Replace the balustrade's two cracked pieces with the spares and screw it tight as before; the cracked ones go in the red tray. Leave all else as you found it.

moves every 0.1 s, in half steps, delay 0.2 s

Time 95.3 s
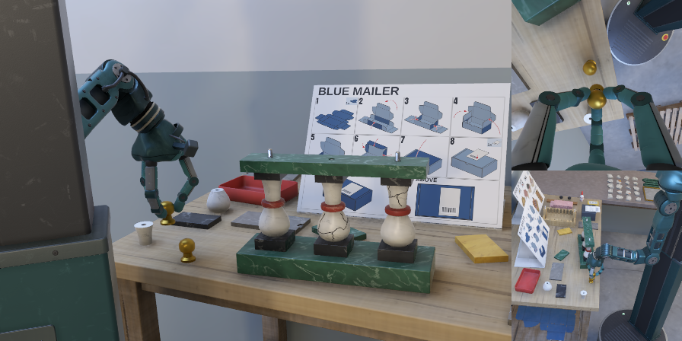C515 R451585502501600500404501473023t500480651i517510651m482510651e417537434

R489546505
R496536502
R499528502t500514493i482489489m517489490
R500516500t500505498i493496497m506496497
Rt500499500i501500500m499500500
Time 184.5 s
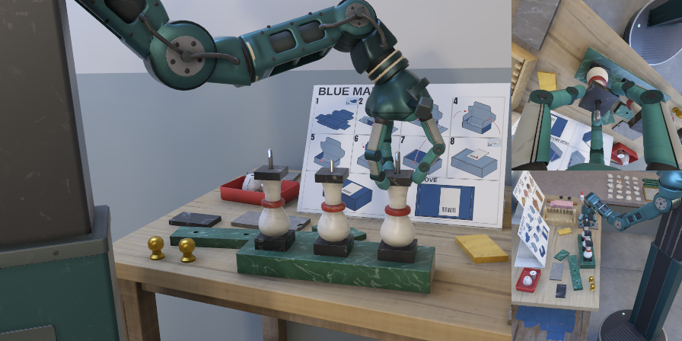C515 R550564468501600501407500536048t500472650i530517652m471517652e471512452

Rt500492501i505503500m495503500
Rt500492501i505503500m494503500
Rt500493501i503502500m496502500
Rt500496501
Ri499500500
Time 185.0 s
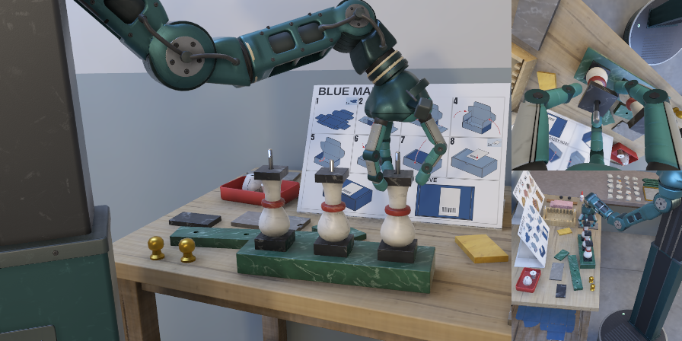C515 R550564467500600501407500536059t500464651i535520652m466519652e471512452

hold
hold
R500484500t500497500i501501500m499501500
R500466500
R500440500
R498422503
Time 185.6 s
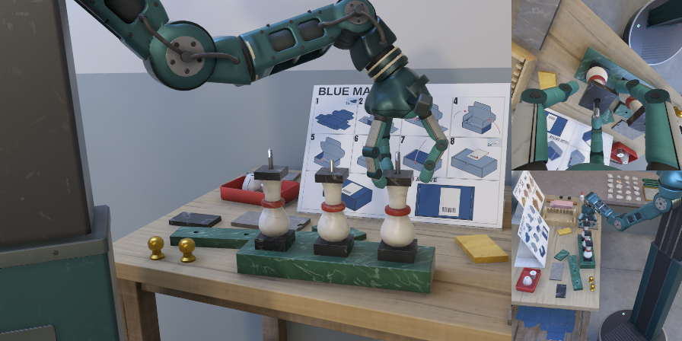C515 R550562467501600501407500536065t500459652i535520652m464520652e471512452

R493418512500496500500
R483430527497492500500t500497500i503502500m497502500
R463460554494488498500t500492500i508505500m492505500
R446488580494482498500t500486500i512507500m488507500
R434516593494480498500t500486500i513507500m487507500
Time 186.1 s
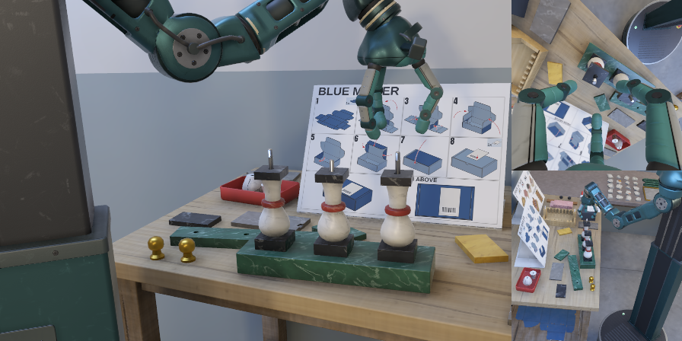C515 R547543472502600500406502533070t500456652i537522652m463522652e473510454

R429534594493480500500
R425550592494482501500m495503500
R428560588496484502500
R429564584498484503500
R426564580498482503500
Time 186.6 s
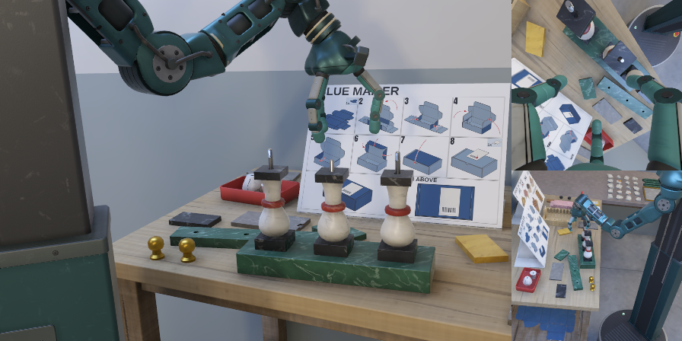C515 R529551496503600494401504516101t500441652i551529652m449529652e461515464

R422568572499480502500
R419574560502478504500
R414582543506476505500
R414586526508474503500
R421580514508474503500
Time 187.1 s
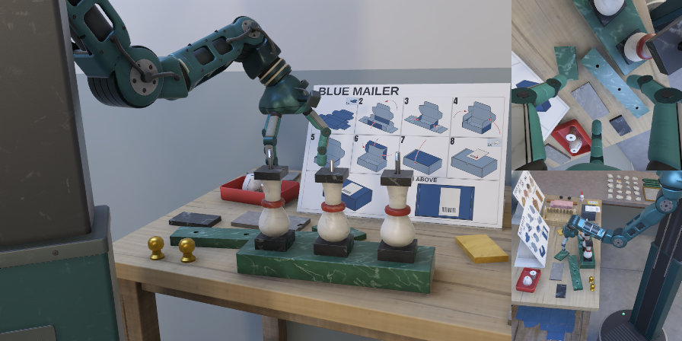C515 R508570516502600493400501497102t500441652i551530652m449530652e448520469

R430568508508478503500
R450550503506484502500
R470532503504490501500
R486514502
R496504499502498501500
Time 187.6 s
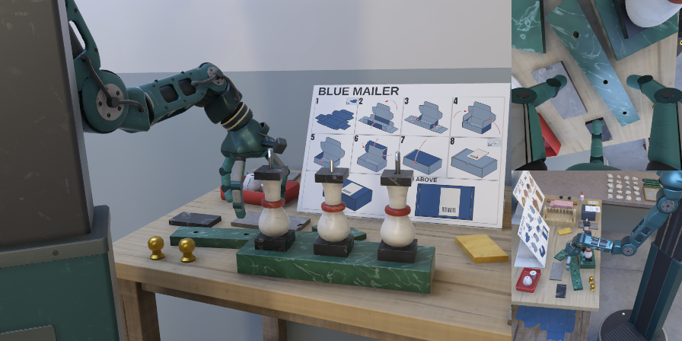C515 R490588519501600499403500477102t500441652i551530652m449530652e436527461

hold
hold
R502506501
R502514501
R502530501
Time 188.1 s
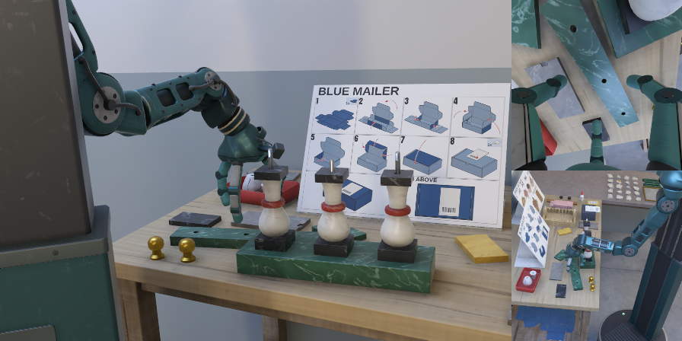C515 R489589519500600500403500476102t500441652i551530652m449530652e435528460

R500546500t500502500i499499500m501499500
R500550500m502499500
R500546500t500504500i497498500m503498500
R500534500t500509500i493496500m507496500
R500524500t500510500i489494500m511494500
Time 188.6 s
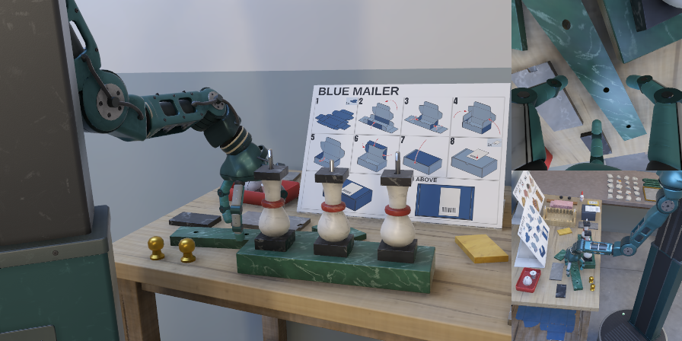C515 R489599519500600500403500475100t500442652i551529652m449529652e436527461

R500512500t500510500i489494500m511494500
Rt500511500i501500500m511494500
Rt500511500m510494500
Rt500501500i495497500m503498500
Rt500508498i480489497m513493496
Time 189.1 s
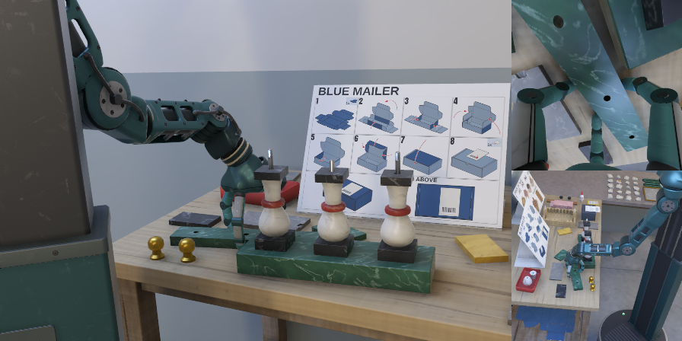C515 R489604519500600499403500475077t500455652i545526652m462522652e437526462

Rt500519493i465480490m525485489
Rt500528489i456475482m534480482
hold
R500496500t500519492m527484485
R498486499t500515494
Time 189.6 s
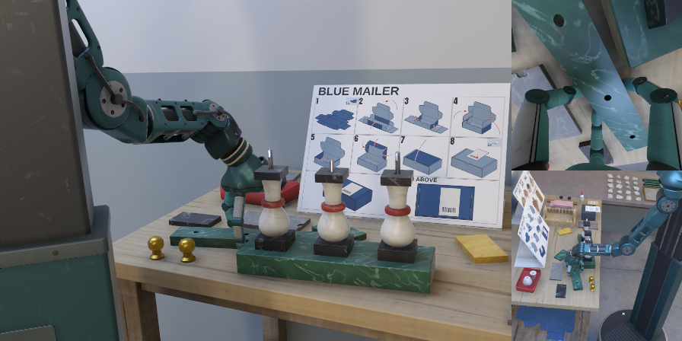C515 R489604519500600500403500475056t500471649i544526652m475515649e437526463

R500470497
R502448501
R506430499
R508412496
R520400490
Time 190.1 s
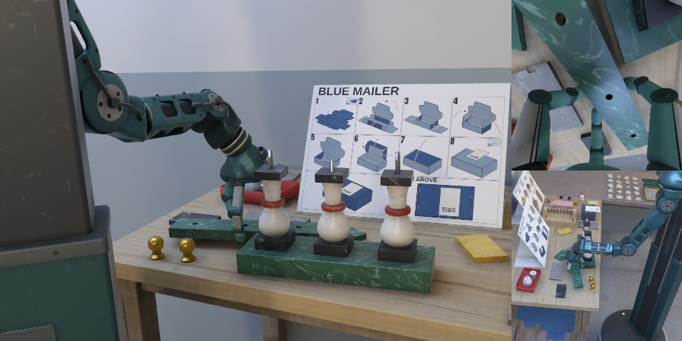C515 R489599519500600500403500476054t500473648i546526652m477513649e436527461

R537388483499504502500
R553382472499506502500
R562382463499508502500
R568386455499508502500
R572394446499506502500
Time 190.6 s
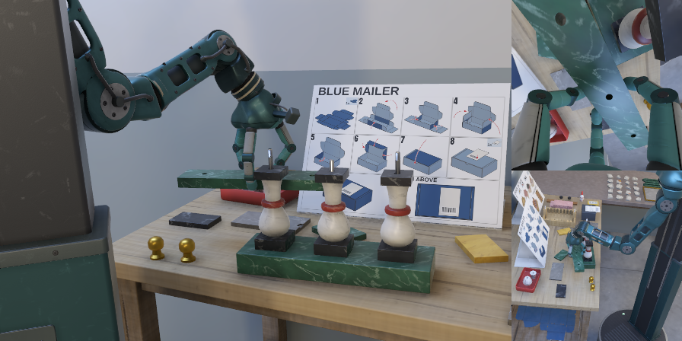C515 R496573515500600501402500478054t500474648i546526653m477513649e438527460

R572406436499506502500
R569424429
R558444434498504499500
R542466446
R532484449m523487486
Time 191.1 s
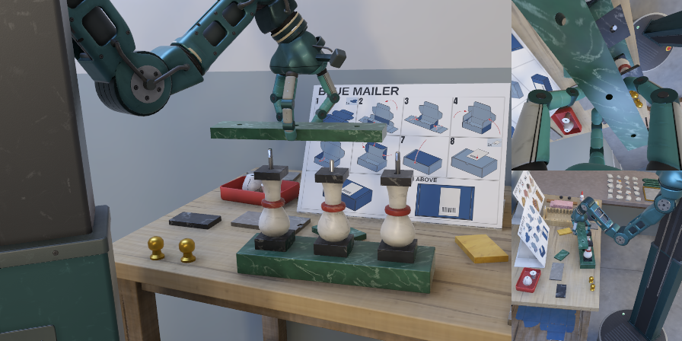C515 R516547498498600501401498484053t500474648i546526653m477513649e452521461

R534498440498500496500
R531508441
R523512455498500499500
R512508474
hold
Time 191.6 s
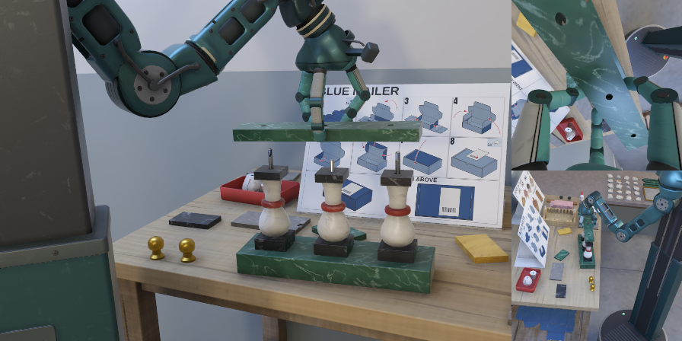C515 R526547484500600500401500485053t500474648i546526653m477513649e457521454

R498496499
hold
hold
hold
hold
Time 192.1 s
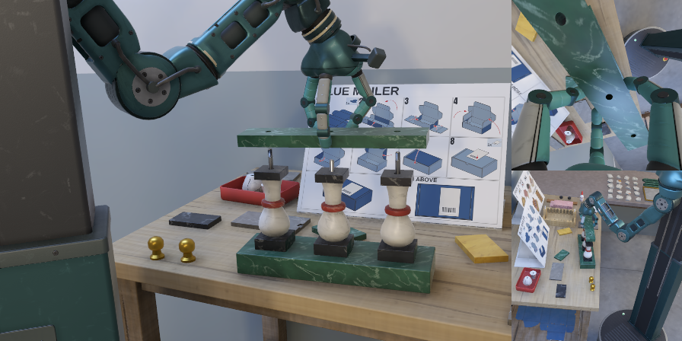C515 R527548482500600500401500484053t500474648i546526653m477513649e457521453

R497494498
hold
hold
hold
R498492499
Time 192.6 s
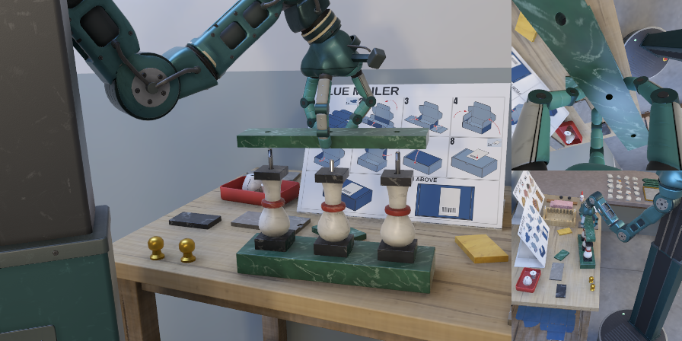C515 R527548481500600500401500485053t500474648i546526653m477513649e457522453

R498494499
R500498500499500502500
R500506500
R500512500499502502500
R499520502
R497528500
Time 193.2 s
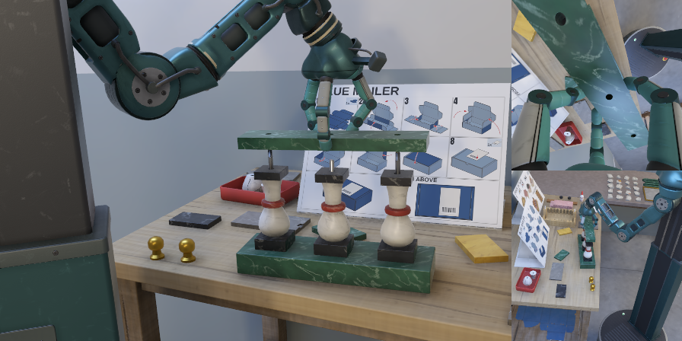C515 R527550482499600500401499485053t500474648i546526653m477513649e457522453

R498532499
R498526499
R498522499
R498512499t500504498i465480489m513493493
Rt500486503i485491498m492505502
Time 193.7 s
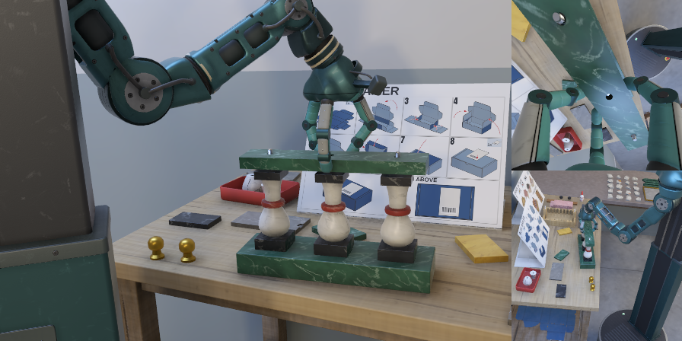C515 R527559482499600500401499485053t500474648i546526653m477513649e455523452

Rt500473504i501500500m477514504
Rt500471504i502501500m474515503
Ri503502500m475514501
Rt500494500m490506500
Rm499501500
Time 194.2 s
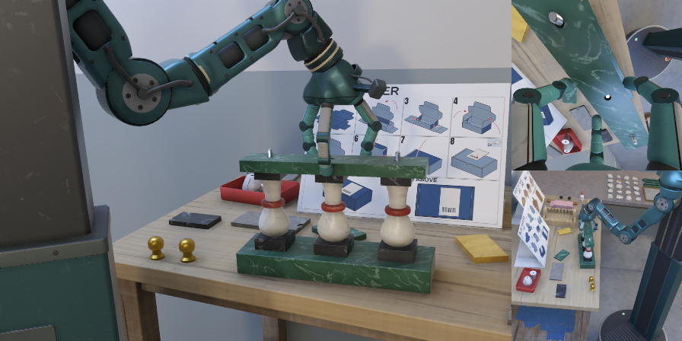C515 R527559481499600500401499485088t500447653i547527653m456525653e454523452

hold
Rt500501500
hold
hold
hold
hold
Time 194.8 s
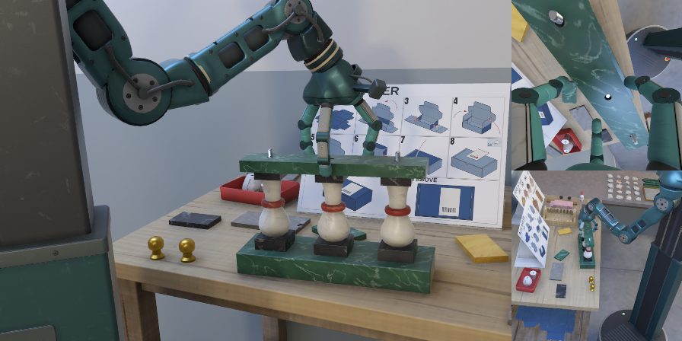C515 R527559482499600500401499485094t500445652i548528653m452528653e454523452

hold
R499500502
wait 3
R500490500t500496500i503502500m497502500
R500478500
R502458501
R499444502
R486434505500498500500
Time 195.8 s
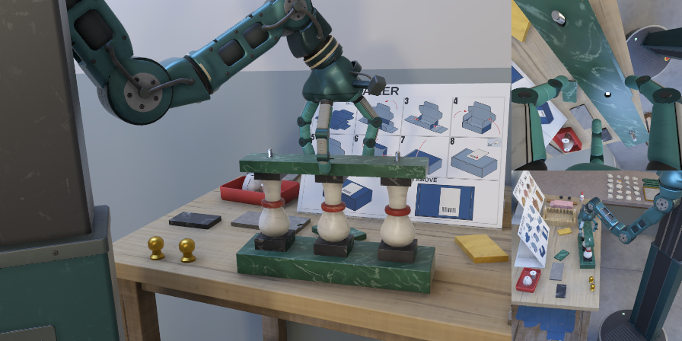C515 R527557482499600500401499485099t500442652i550529653m450529653e455523452

R469436512498496499500t500504500i498499500m502499500
R439456525498494496500t500509500i493496500m507496500
R411482537496494495500t500512500i490494500m510494500
R389506543496492495500t500510500i490494500m510494500
R384522544498492496500t500511500i490494500m510494500
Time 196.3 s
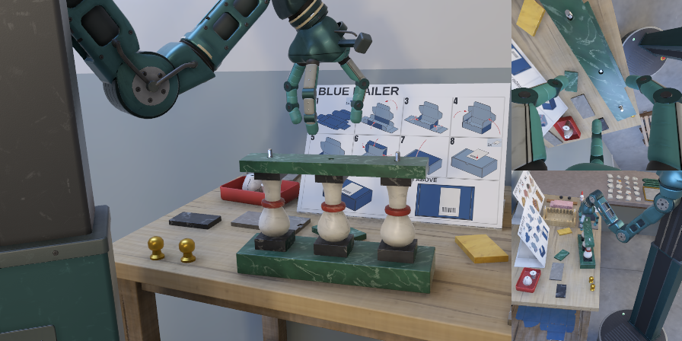C515 R520542485501600499401501483095t500445652i549528653m451528653e455522455

R385536542501494496500t500511500i490494500m510494500
R387544539502496497500t500512500i489494500m511494500
R390554536504496498500t500504500i496498500m504498500
R393560531t500509498i488493497m512493497
R396570523503496502500t500502500i498499500m502499500
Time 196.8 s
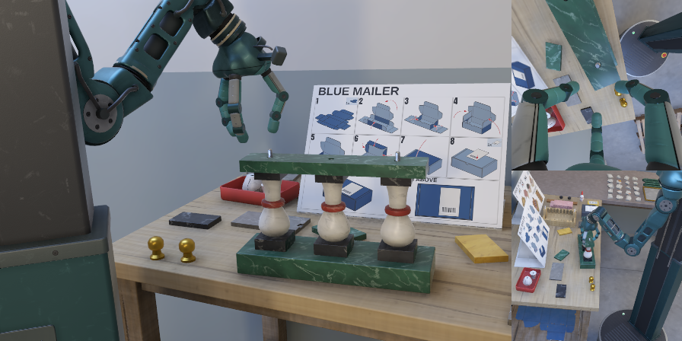C515 R490549496507600499403506477060t500463653i534519653m466520653e433530452

R399576515505496504500t500505499i494497498m506496498
R404582509505496504500t500516495i481489492m519489492
R409586505505494504500t500503499i495497499m505497499
R418582504505494506500t500496502i505503503m496503503
R429570502505496506500m489506505
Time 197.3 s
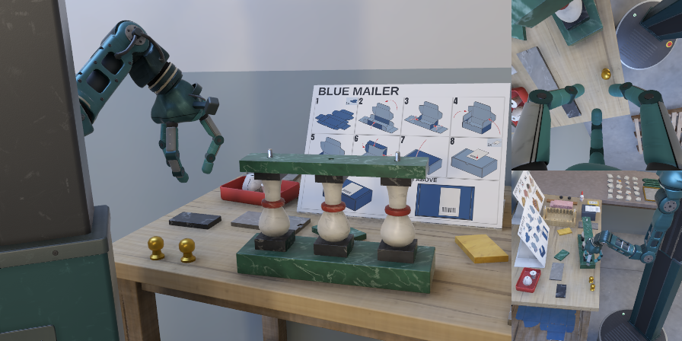C515 R462568502507600502404507474036t500472651i523513650m477513650e419534438

R449550502
R467532501502498504500
R487514501
hold
R500500500
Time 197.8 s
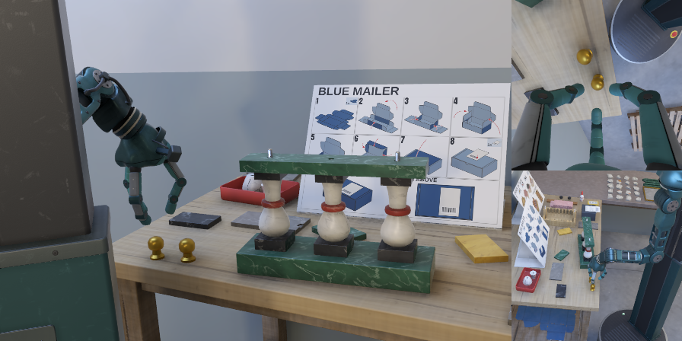C515 R446584503504600505404505471045t500469653i527516653m474515653e416534429

hold
hold
R500504500
R500514503
R502532504
R502546504t500503500i497498500m502499500
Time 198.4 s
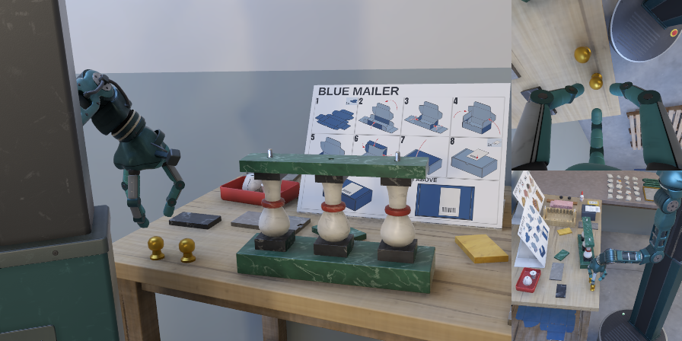C515 R445585503503600506405504470046t500469653i527516653m473515653e416534429

R502552504t500506498i492495497m507496497
R500548503t500502500i497498500m502499500
R500534503t500505500i496497500m504498500
R502522501t500503501i498499501
R500512500t500504500i496498500m503498500
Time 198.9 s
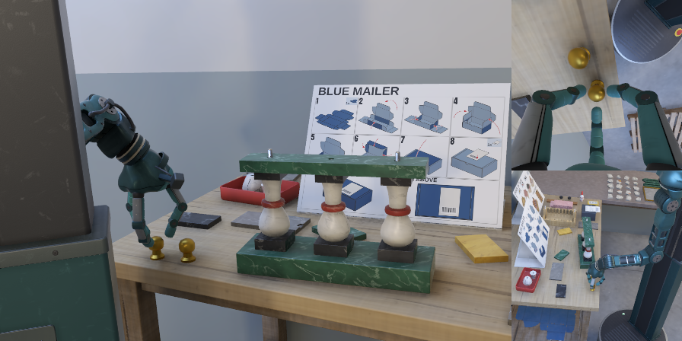C515 R445597504503600506405504470036t500473652i522513651m477513651e416534430

Rt500505500i496497500m504498500
hold
Rt500501500i499499500m501500500
R500498500t500507497i490494495m508495496
R500490500t500514493i482490490m516491491
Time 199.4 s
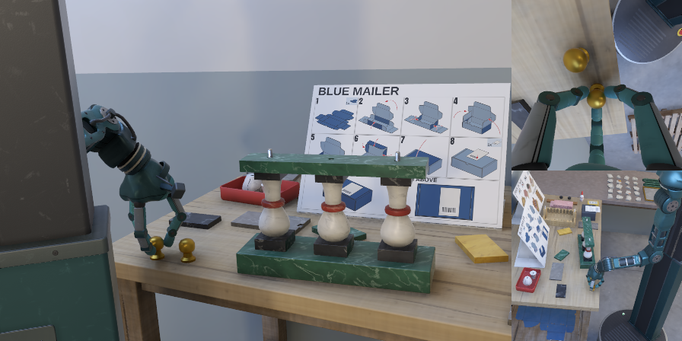C515 R445600504503600506405504470028t500477653i519511653m480511652e417534431

R500480500t500518491i477487486m521488488
R500464500t500514493i482490490m516491491
R503448500
R511432498500502500500t500515492i480489488m518490490
R524422495498504499500t500518491i478487486m520488488
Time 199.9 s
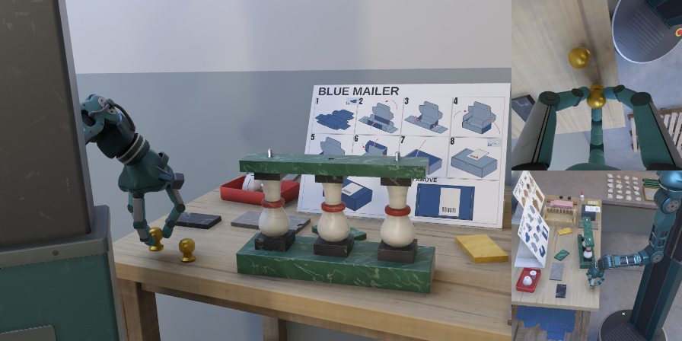C515 R445594504503600506405505470024t500479652i517510652m482510651e416534430

R553414489496504499500t500519490i476486484m523487486
R577410482494506501500
R594408477494508501500
R597408477494508498500
R598408475494508498500
